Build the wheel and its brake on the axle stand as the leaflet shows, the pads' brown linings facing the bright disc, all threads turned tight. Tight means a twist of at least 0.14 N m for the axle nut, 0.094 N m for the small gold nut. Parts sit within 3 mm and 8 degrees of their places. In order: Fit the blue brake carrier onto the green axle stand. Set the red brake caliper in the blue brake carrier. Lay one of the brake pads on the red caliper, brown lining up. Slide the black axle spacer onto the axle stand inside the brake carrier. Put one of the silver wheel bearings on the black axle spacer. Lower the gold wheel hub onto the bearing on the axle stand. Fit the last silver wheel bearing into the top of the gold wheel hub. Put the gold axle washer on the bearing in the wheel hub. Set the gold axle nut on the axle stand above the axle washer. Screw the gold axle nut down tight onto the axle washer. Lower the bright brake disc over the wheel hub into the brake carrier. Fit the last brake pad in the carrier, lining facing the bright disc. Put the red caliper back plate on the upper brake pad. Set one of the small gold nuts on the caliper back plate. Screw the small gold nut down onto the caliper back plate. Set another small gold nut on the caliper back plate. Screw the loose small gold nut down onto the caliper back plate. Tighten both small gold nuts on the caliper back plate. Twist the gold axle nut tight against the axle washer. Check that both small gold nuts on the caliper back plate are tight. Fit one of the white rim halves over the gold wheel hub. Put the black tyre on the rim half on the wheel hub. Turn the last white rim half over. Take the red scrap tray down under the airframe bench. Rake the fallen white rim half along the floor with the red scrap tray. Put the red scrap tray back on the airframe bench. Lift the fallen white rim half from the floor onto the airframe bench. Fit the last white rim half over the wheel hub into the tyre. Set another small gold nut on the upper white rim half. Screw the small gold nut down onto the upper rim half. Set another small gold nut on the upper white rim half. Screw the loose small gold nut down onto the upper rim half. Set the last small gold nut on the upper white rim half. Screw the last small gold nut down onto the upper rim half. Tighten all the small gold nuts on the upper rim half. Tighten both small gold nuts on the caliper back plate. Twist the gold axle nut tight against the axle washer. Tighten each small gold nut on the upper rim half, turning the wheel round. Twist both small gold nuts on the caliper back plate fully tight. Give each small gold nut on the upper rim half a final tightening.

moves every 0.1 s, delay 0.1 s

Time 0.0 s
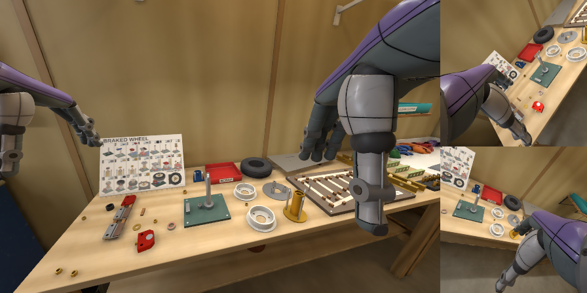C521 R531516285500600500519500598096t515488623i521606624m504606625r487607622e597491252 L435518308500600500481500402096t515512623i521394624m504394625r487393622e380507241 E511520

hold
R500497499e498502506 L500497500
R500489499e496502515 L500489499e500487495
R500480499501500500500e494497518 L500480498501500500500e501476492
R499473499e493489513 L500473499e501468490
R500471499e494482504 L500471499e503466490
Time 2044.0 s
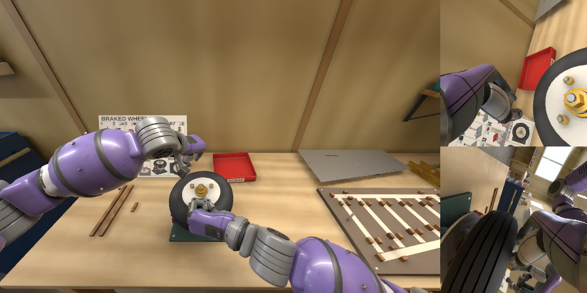C535 R487587316474524593403495475000t515535624i516557625m507544565r490541557e592588255 L478578349478592533435511425009t515470625i515436625m506456574r490460566e407553284 E500534

R498500499500509499500
R498500499500511500500
R498500499500512500500
R498500499500513500500
R498500499500512500500
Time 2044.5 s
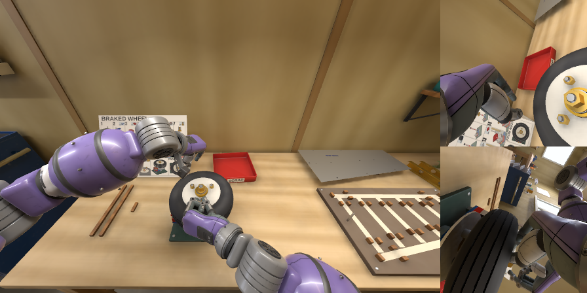C535 R487587316491524597400495492001t514535624i516557625m507545564r490542556e583596249 L478578349478592533435511425009t515470625i515436625m506456574r490460566e407553284 E500534

R498500499500510500500
R498500499500508500500
R499500499500506500500
R500500499500504499500
hold
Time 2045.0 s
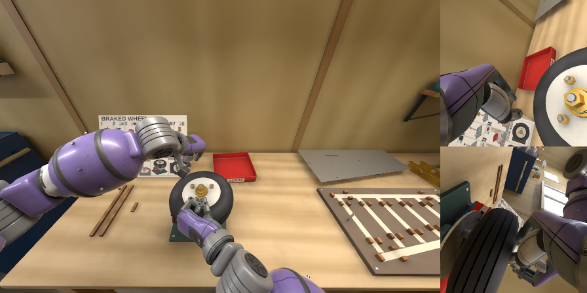C535 R486587316505525597400495506001t514535625i516557625m507545564r490542556e572602243 L478578349478592533435511425009t515470625i515436625m506456574r490460566e407553284 E500534

hold
R500500499500502500500t504525490i504479491m500500499r499501499
R499500499500504500500
R498500500500507500500
R498500500500509500500
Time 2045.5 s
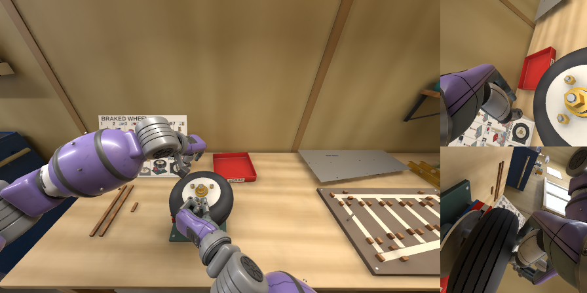C535 R486587316509525596401496511001t514535625i516557625m507545563r489543556e569603242 L478578349478592533435511425009t515470625i515436625m506456574r490460566e407553284 E500534

R499500500500508500500
R499500500500506500500
R500500500
hold
hold
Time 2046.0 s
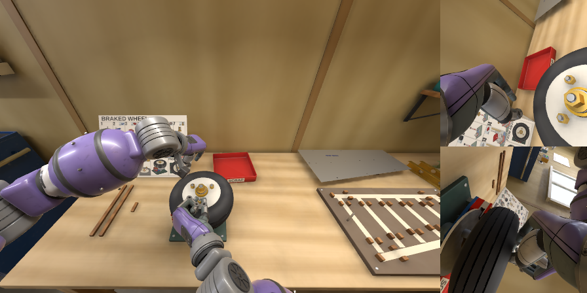C535 R486587316519525595402495521001t514535625i516557625m507545563r489543555e562606239 L478578349478592533435511425009t515470625i515436625m506456574r490460566e407553284 E500534

hold
R500500500500503500500
R500500500500505500500
R499501500500507500500
R498501500500509500500
R499500500500508500500
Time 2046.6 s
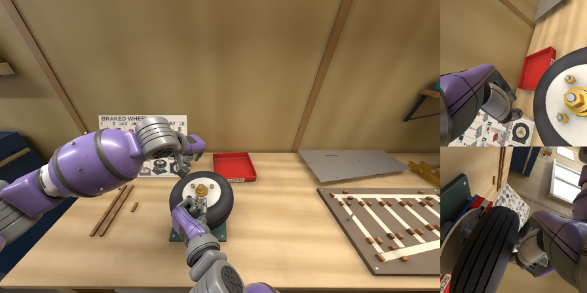C535 R486588316526525593404495528001t514535625i516557625m507545563r489543555e558607237 L478578349478592533435511425009t515470625i515436625m506456574r490460566e407553284 E500534

R499500500500506500500
hold
hold
hold
R500500499500502499500
R500500500500504499500
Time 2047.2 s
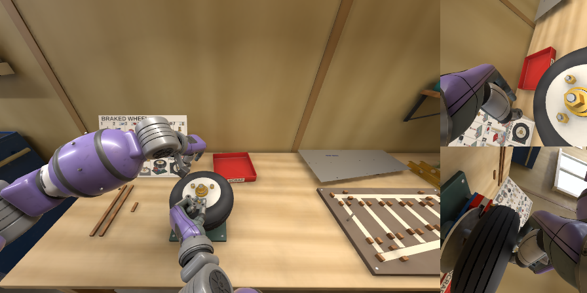C535 R486588316532525592406495534001t514535625i516557625m507545563r489543555e552607235 L478578349478592533435511425009t515470625i515436625m506456574r490460566e407553284 E500534

R499501500500507500500
R499501500500508500500
R499500500500507500500
R500500500500505500500t506525490
R500500499500503500500
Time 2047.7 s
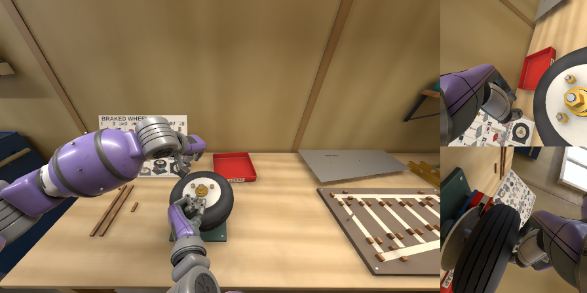C535 R486588317541524588410495543001t514534625i516557625m507545563r489543555e546608233 L478578349478592533435511425009t515470625i515436625m506456574r490460566e407553284 E500534

hold
hold
Rt504519493i503484494
R500501499t502507498i501494498
Rt500499500i499500500
Rt500499500i499501500
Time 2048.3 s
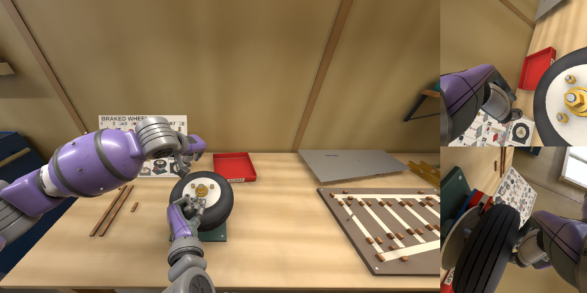C535 R486587316543524587411495545002t514534625i517558626m507545563r489543555e545608233 L478578349478592533435511425009t515470625i515436625m506456574r490460566e407553284 E500534

R500499500t500498500i500501500
Rt500498500i500501499
Rt501496500i500503499m500500502r500499502
Rt500498500i499504500r500499505
Rt500499500m500499507
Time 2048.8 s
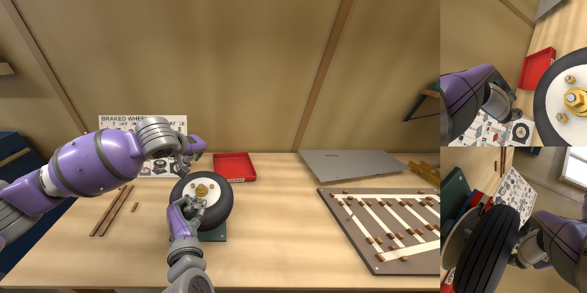C535 R486587316543524587411496545007t514531625i516561625m507545563r489543556e544608233 L478578349478592533435511425009t515470625i515436625m506456574r490460566e407553284 E500534

Rm499499504r501499505
R500500501i500499500m499498505r501499505
R501500502500496500500i500499500m500499504r500499504
R502500502500491500500r500499503
R503500501500485500500m500500502
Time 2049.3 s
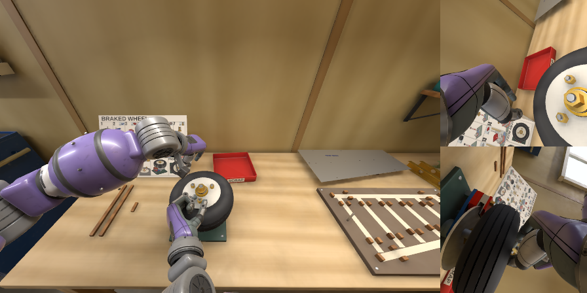C535 R486587317542524588410496544008t514530625i515564626m506542570r490541564e546608233 L478578349478592533435511425009t515470625i515436625m506456574r490460566e407553284 E500534

R504500499500481500500m500501502
R504500499500482500500
R502500500500487500500
R501500500500493500500m499500501
R500500500
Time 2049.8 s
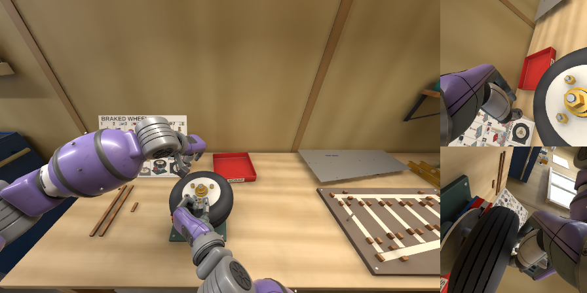C535 R486587317516524596402496518009t514530625i515563626m507543573r490540566e563606239 L478578349478592533435511425009t515470625i515436625m506456574r490460566e407553284 E500534

Rm500500501
hold
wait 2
R499501499
hold
R499501499
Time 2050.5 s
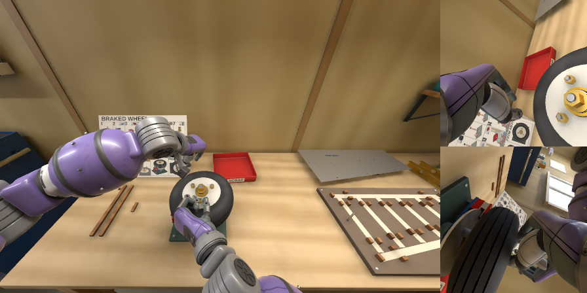C535 R486587317514524596401496516009t514530625i515563626m507543574r490540566e564605240 L478578349478592533435511425009t515470625i515436625m506456574r490460566e407553284 E500534

hold
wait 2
Rt501506500i501494500
hold
Rt500506500i501493500
Rt500501499i501494499
